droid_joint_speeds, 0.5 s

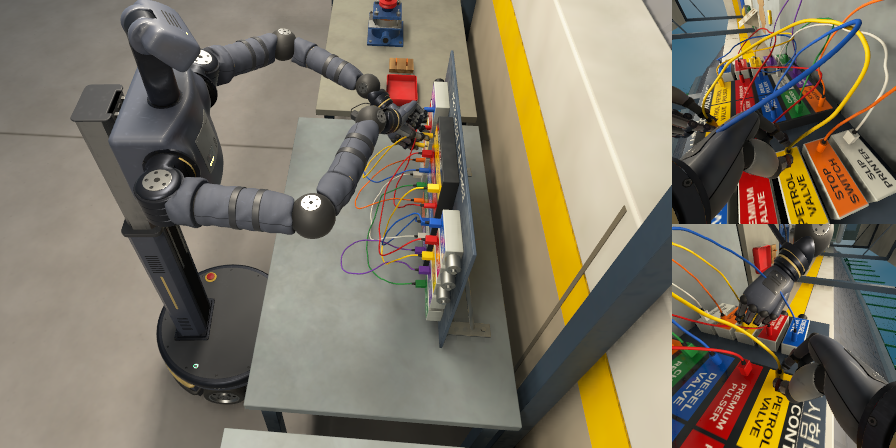R joints 92 15 -88 84 50 -41 -19, 683 80 340, 82 -6 -57, 7 100 -1, 2, tips 16 35 124, 16 59 127, 7 45 64, -10 43 57, -22 41 52. L joints 71 51 -81 88 -78 23 85, 685 189 208, 82 -6 -57, 7 100 0, 0, tips 13 -36 124, 20 -58 126, 6 -45 63, -10 -42 56, -21 -42 51. Torso joints 737. Base. Camera 435 -960 1260, 0 62 -78, 100 -1 0

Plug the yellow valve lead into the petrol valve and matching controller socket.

[-0.01, 0.00, -0.01, -0.05, 0.04, 0.04, -0.05, 1.00, 0.001, 0.014, -0.007, 0.002, -0.013, -0.006, 0.000, 0.000, -0.002, 0.000, 0.000, 0.000, 0.000, 0.000, 0.000, -0.01, -0.04, 0.03, -0.07, 0.05, 0.03, -0.07, 1.00, 0.000, 0.000, 0.000, 0.000, 0.000, 0.000, 0.000, 0.000, 0.000, 0.000, 0.000, 0.000, 0.000, 0.000, 0.000, 0.000, 0.000, 0.000, 0.000]
